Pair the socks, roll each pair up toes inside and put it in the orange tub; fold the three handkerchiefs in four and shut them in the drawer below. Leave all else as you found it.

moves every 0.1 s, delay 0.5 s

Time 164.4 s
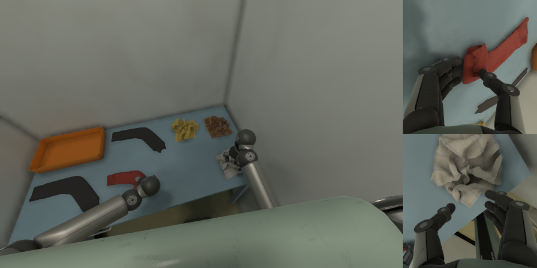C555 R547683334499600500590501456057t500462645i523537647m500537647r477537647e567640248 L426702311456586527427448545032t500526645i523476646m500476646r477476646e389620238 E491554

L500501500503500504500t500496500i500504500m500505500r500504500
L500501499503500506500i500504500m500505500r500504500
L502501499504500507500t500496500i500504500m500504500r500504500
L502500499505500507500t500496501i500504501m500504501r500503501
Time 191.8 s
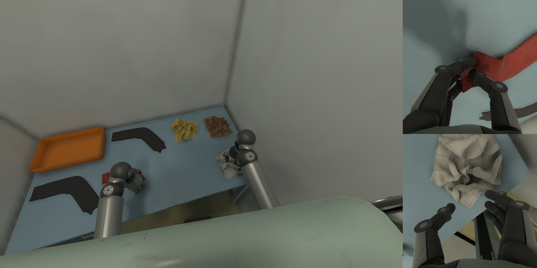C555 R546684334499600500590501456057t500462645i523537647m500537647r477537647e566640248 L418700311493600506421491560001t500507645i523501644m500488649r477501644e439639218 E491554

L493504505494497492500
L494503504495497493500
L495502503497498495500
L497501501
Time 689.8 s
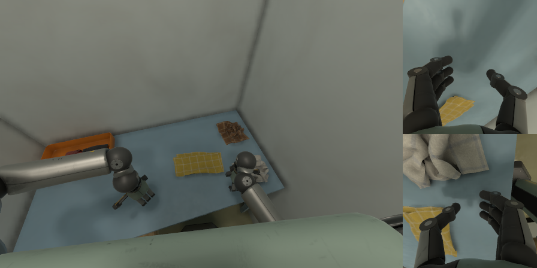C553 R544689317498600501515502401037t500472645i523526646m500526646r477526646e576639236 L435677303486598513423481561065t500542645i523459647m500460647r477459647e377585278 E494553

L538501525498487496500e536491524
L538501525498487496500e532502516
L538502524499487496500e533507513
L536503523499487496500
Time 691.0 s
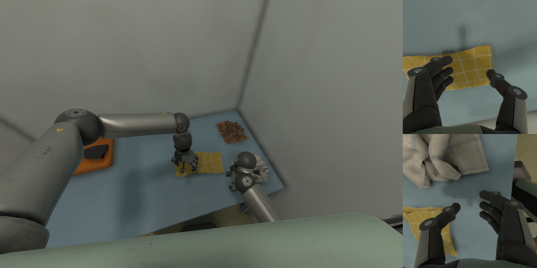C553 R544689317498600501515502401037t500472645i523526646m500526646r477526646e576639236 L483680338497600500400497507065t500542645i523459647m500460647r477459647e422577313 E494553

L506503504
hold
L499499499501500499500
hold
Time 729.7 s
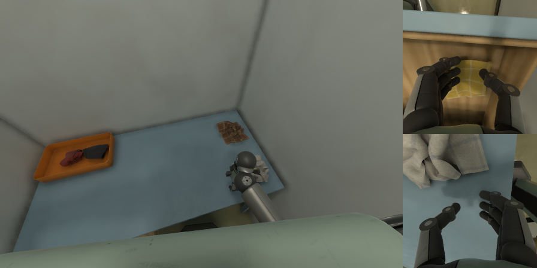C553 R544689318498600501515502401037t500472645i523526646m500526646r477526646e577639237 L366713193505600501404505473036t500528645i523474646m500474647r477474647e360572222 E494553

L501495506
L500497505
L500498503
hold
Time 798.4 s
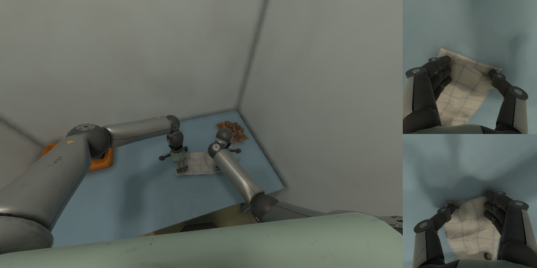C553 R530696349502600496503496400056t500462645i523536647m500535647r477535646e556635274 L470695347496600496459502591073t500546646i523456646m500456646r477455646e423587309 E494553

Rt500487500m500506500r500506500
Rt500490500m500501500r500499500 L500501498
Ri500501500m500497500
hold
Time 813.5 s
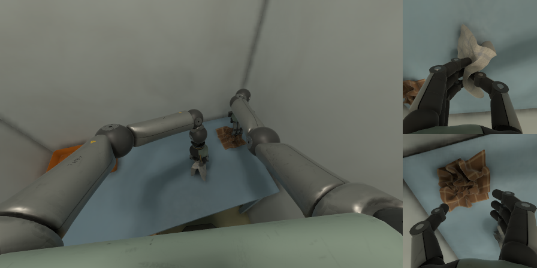C553 R554681400498600496515496401083t500449645i523550647m500549647r477550646e551599316 L499684347499600501400499492000t500505643i523494645m500488647r477495644e440589310 E494553

hold
L499498499
hold
hold
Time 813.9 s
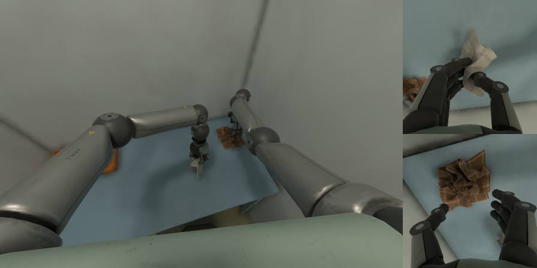C553 R554681400498600496515496401083t500449645i523550647m500549647r477550646e551599317 L498678346496600500400496492000t500505643i523495645m500488647r477495644e441582313 E494553

hold
hold
hold
hold
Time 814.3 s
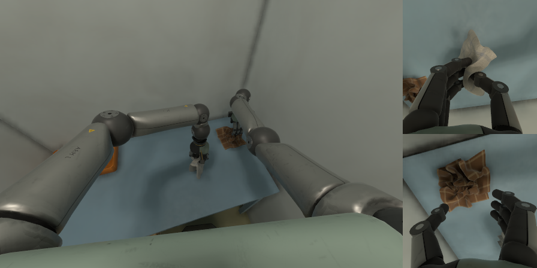C553 R554681400498600496515496401083t500449645i523550647m500549647r477550646e551599316 L498677346495600500400495492000t500505643i523495645m500488647r477496644e442580314 E494553

hold
L498499496500503500500
L496499494500506500500e498494502
L492499492501508501500e495488503
L490499489501511501500e493485504
L489499487500512501500e491486503
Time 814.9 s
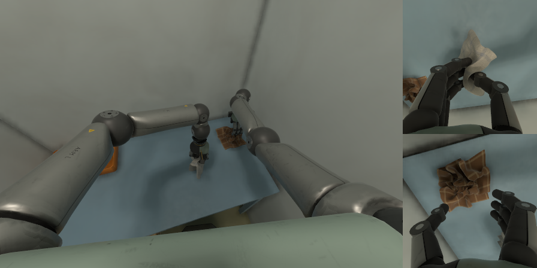C553 R554681400498600496515496401083t500449645i523550647m500549647r477550646e551599316 L498677346495600500400495492000t500505643i523495645m500488647r477496644e442580314 E494553

L487499486500513501500e489490502
L486498486500514501500
L486499485500514501500
L486499485500514501500
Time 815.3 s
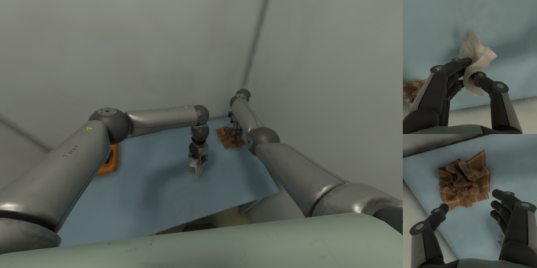C553 R554681400498600496515496401083t500449645i523550647m500549647r477550646e551599316 L497678344494600501400494500000t500505643i523495645m500488647r477496644e440577315 E494553

L485499485501514501500
L485499486501514501500
L485499485500514502500
L484499485500514502500
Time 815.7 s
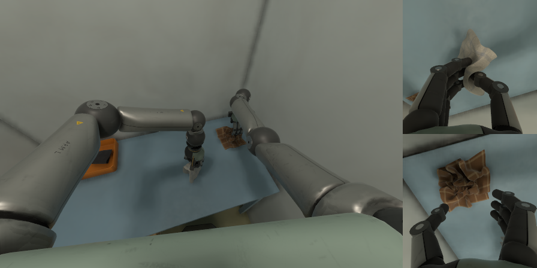C553 R554681400498600496515496401083t500449645i523550647m500549647r477550646e551599316 L492677339493600502402493517000t500505643i523495645m500488647r477496644e435572316 E494553

L484499485501514501500
L483499485501513501500
L483499485500513501500
L483499485500514501500
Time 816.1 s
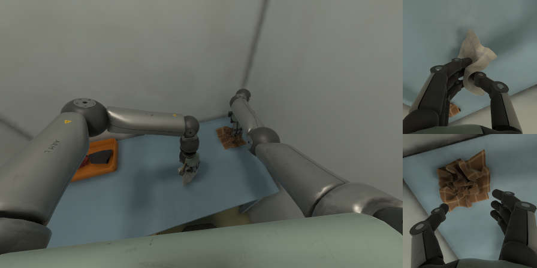C553 R554681400498600496515496401083t500449645i523550647m500549647r477550646e551599316 L486677333492600505408491538000t500505643i523495645m500488647r477496644e428571315 E494553

L482499484501514501500t500493497
L482499484501514501500
L481500484500514501500
L480500485500514501500
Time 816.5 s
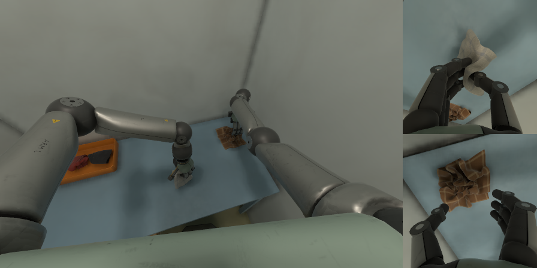C553 R554681400498600496515496401083t500449645i523550647m500549647r477550646e551599316 L479677327491599507418489556000t500505643i523495645m500488647r477496644e422569314 E494553

L477499484501513501500
L475499484502513500500i500502499
L472500483501514500500
L469499483501514500500
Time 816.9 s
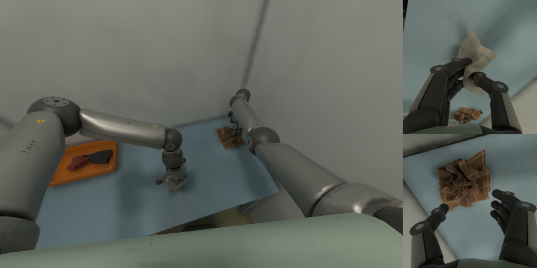C553 R554681400498600496515496401083t500449645i523550647m500549647r477550646e551599317 L471677320492599510434487574000t500505643i523495645m500488647r477496644e414567312 E494553

L468499483501514500500
L468500483501514500500e459504467
L467500483501513500500e456506460
L465500482501514500500e456503454
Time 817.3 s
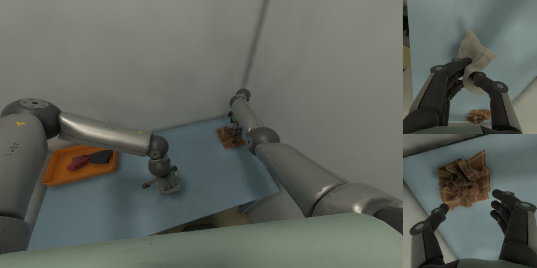C553 R554681400498600496515496401083t500449645i523550647m500549647r477550646e551599317 L461677314493599513451485586000t500505643i523495645m500488647r477496644e404565308 E494553

L466499482501514500500e460503449
L467499482501514501500e462503446
L470499484501513500500e470498449
L482500490501509500500e484496470
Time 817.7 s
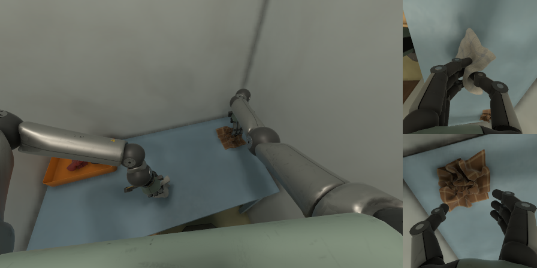C553 R554681400499600496515496401083t500449645i523550647m500549647r477550646e551599317 L447677307496599516470484594000t500505643i523495645m500488647r477496644e387565297 E494553

hold
L502499500
L502499500
L501499499
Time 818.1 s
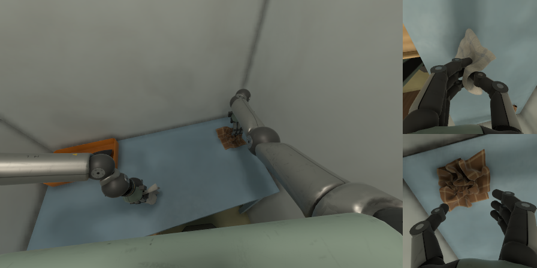C553 R554681400499600496515496401083t500449645i523550647m500549647r477550646e552599317 L432677299500599517490483598000t500505643i523495645m500488647r477496644e370566275 E494553

L498499497
L489499491501506501500e491502478
L478499485501511501500e485499459
L474500481501513501500
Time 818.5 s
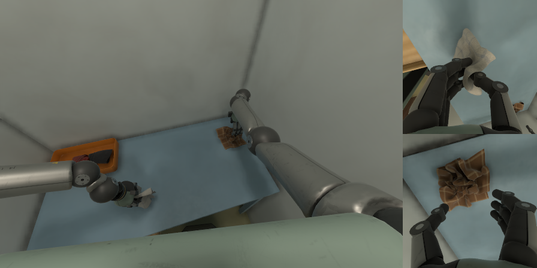C553 R554681400499600496515496401083t500449645i523550647m500549647r477550646e552599317 L428677297501598518498482598000t500505643i523495645m500488647r477496644e365565267 E494553

L476500481501514500500
L480499482501514500500
L484499482501514500500
L490500483501514500500
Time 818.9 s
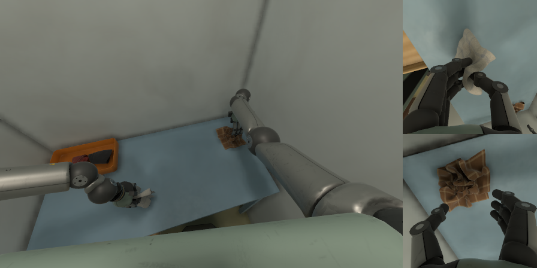C553 R554681400499600496515496401083t500449645i523550647m500549647r477550646e551599317 L427677296501598518499482598000t500505643i523495645m500488647r477496644e363566262 E494553

L493500482501514500500
L498499481501514500500
L502499480502514500500t500493497
L506500480502514499500
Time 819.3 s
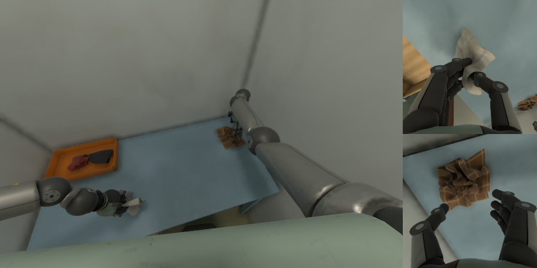C553 R554681400499600496515496401083t500449645i523550647m500549647r477550646e552599317 L415677288505598519522481596000t500505643i523495645m500488647r477496644e358562242 E494553

L510501477502514498500
L514501476502514498500r500501500
L516501474502514498500e500496493
L517502474502514498500m500510497e499495496
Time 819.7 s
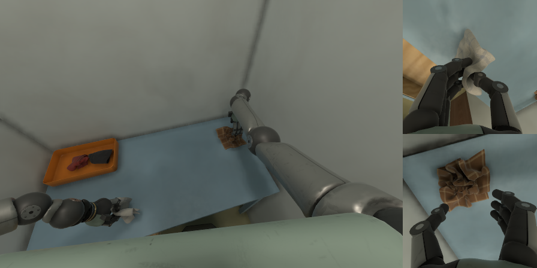C553 R554681400499600496515496401083t500449645i523550647m500549647r477550646e552599317 L412677280509598519541479589000t500505643i523495645m500488647r477496644e357560229 E494553

L518502472502514497500e501497497
L519502473502513497500
L519502473502513498500t500492497
L519503473503514498500
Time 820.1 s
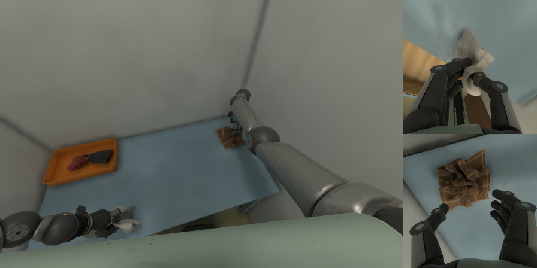C553 R554681400499600496515496401083t500449645i523550647m500549647r477550646e552599317 L415678272514597519557476579000t500505643i523495645m500487647r477496644e358558222 E494553

L519504473502514498500t500492496r500501500
L517504475502513498500i500502500m500511496
L515505476502511498500t500492496
L513509477501509499500
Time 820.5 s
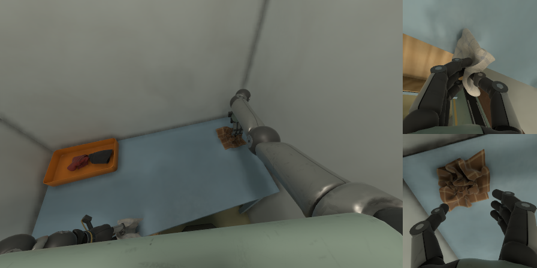C553 R554681400499600496515496401083t500449645i523550647m500549647r477550646e552599318 L423679259523596518572471563000t500505643i523495645m500488648r477496644e358557220 E494553

L514513478500507500500i500502499
L513517478500505500500r500501500e502523513
L511520479500505500500e504526509
L511521480500505500500
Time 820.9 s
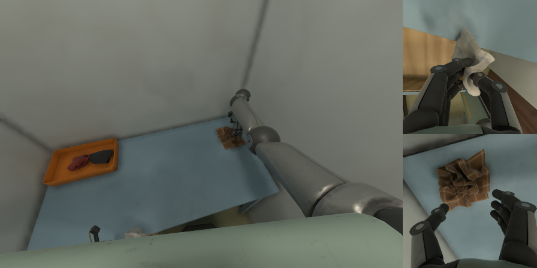C553 R554681400499600496515496401083t500449645i523550647m500549647r477550646e552599318 L431681248529594516583467545000t500504643i523495645m500487648r477497644e358558221 E494553

L510519484500504500500
L507515488500503500500
L505510492500502500500e503512508
L503504495e502506507
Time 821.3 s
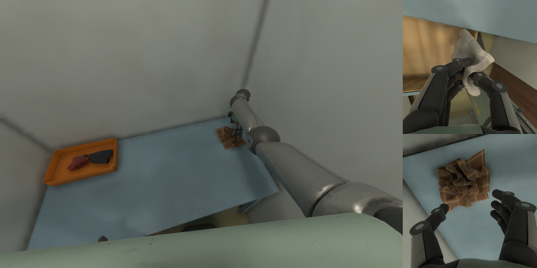C553 R554681400499600496515496401083t500449645i523550647m500549647r477550646e552599318 L436687239531594513587466536000t500504643i523496645m500487648r477497645e358566226 E494553

L501501498
hold
hold
hold
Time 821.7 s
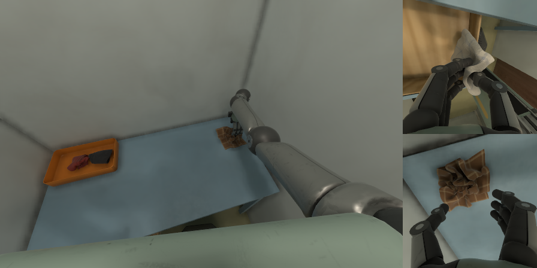C553 R554681400499600496515496401083t500449645i523550647m500549647r477550646e552599318 L440695232532594511589466530000t500504643i523496645m500487648r477498645e360576229 E494553

hold
L502499499
L503499499
hold
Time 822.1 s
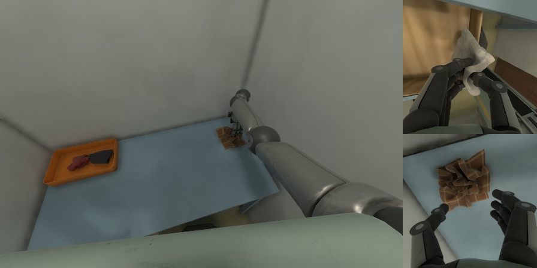C553 R554681400499600496515496401083t500449645i523550647m500549647r477550646e552599318 L440697231532594510589466529000t500504643i523496645m500487648r477498645e360578231 E494553

hold
hold
hold
hold
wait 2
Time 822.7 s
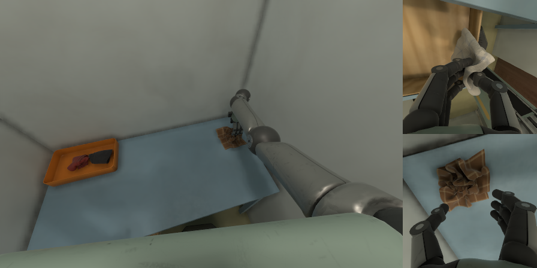C553 R554681400499600496515496401083t500449645i523550647m500549647r477550646e552599318 L441697231532594510589466529000t500504643i523496645m500487648r477498645e360578231 E494553

hold
L502503500
L503506500501500499500
L504508500501501498500e502507500
